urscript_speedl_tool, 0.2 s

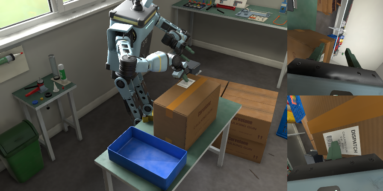R 250 981 1569, 47 86 19, -55 45 -70, 0. L 296 901 1751, 73 40 -55, 32 -92 -24, 66. Base. Camera 1293, -2 57 82, 100 3 0

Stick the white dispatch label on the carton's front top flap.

speedl(in_tool([0.016, 0.073, -0.063, 0.01, 0.00, 0.01]), a=5) # right
rq_move(243) # right
speedl(in_tool([0.000, 0.000, 0.000, 0.00, 0.00, 0.00]), a=5) # left
rq_move(103) # left
set_base([0.000, 0.000, 0.00])
